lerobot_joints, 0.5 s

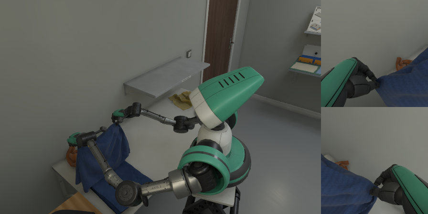R joints 47 17 -33 100 1 -92 44, 601 -140 345, 28 -8 -96, 93 -24 29, 0, tips 16 51 123, 14 69 125, 6 46 63, -10 43 56, -22 42 51. L joints 68 26 -50 71 50 -56 11, 693 106 346, 26 -12 -96, -88 37 -29, 0, tips 16 -51 123, 15 -66 125, 6 -45 64, -10 -42 56, -22 -42 51. Torso joints 376. Base. Camera -47 826 1170, 30 -79 -53, -94 -34 -2
{"right_j1.pos": 47.2, "right_j2.pos": 17.5, "right_j3.pos": -33.2, "right_j4.pos": 100.3, "right_j5.pos": 0.7, "right_j6.pos": -91.9, "right_j7.pos": 43.6, "right_grip.pos": 0, "right_thumb_x.pos": 15.7, "right_thumb_y.pos": 50.9, "right_thumb_z.pos": 123.5, "right_index_x.pos": 14.5, "right_index_y.pos": 69.1, "right_index_z.pos": 125.1, "right_middle_x.pos": 6.0, "right_middle_y.pos": 45.6, "right_middle_z.pos": 63.0, "right_ring_x.pos": -10.1, "right_ring_y.pos": 43.2, "right_ring_z.pos": 55.9, "right_little_x.pos": -22.0, "right_little_y.pos": 41.9, "right_little_z.pos": 50.9, "left_j1.pos": 68.1, "left_j2.pos": 25.8, "left_j3.pos": -49.7, "left_j4.pos": 70.7, "left_j5.pos": 50.2, "left_j6.pos": -55.8, "left_j7.pos": 10.7, "left_grip.pos": 0, "left_thumb_x.pos": 15.8, "left_thumb_y.pos": -51.1, "left_thumb_z.pos": 123.4, "left_index_x.pos": 14.9, "left_index_y.pos": -65.8, "left_index_z.pos": 125.2, "left_middle_x.pos": 6.2, "left_middle_y.pos": -45.2, "left_middle_z.pos": 63.7, "left_ring_x.pos": -9.8, "left_ring_y.pos": -42.4, "left_ring_z.pos": 55.8, "left_little_x.pos": -21.9, "left_little_y.pos": -41.7, "left_little_z.pos": 50.8, "t1.pos": 376.1, "forward.pos": 0.0, "left.pos": 0.0, "turn_left.pos": 0.0}

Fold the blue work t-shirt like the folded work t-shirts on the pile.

{"right_j1.pos": 39.3, "right_j2.pos": 19.3, "right_j3.pos": -36.4, "right_j4.pos": 108.7, "right_j5.pos": -2.0, "right_j6.pos": -94.3, "right_j7.pos": 48.3, "right_grip.pos": 0, "right_thumb_x.pos": 17.7, "right_thumb_y.pos": 71.0, "right_thumb_z.pos": 114.3, "right_index_x.pos": 18.7, "right_index_y.pos": 47.2, "right_index_z.pos": 118.1, "right_middle_x.pos": 6.1, "right_middle_y.pos": 45.0, "right_middle_z.pos": 63.1, "right_ring_x.pos": -10.3, "right_ring_y.pos": 43.5, "right_ring_z.pos": 55.8, "right_little_x.pos": -21.4, "right_little_y.pos": 41.2, "right_little_z.pos": 51.1, "left_j1.pos": 59.2, "left_j2.pos": 34.0, "left_j3.pos": -49.4, "left_j4.pos": 84.6, "left_j5.pos": 47.7, "left_j6.pos": -55.9, "left_j7.pos": 16.2, "left_grip.pos": 0, "left_thumb_x.pos": 17.2, "left_thumb_y.pos": -70.2, "left_thumb_z.pos": 114.2, "left_index_x.pos": 19.0, "left_index_y.pos": -43.9, "left_index_z.pos": 118.0, "left_middle_x.pos": 6.2, "left_middle_y.pos": -44.7, "left_middle_z.pos": 63.0, "left_ring_x.pos": -9.9, "left_ring_y.pos": -42.6, "left_ring_z.pos": 55.6, "left_little_x.pos": -21.4, "left_little_y.pos": -41.4, "left_little_z.pos": 51.0, "t1.pos": 376.4, "forward.pos": 0.0, "left.pos": -0.1, "turn_left.pos": 0.0}
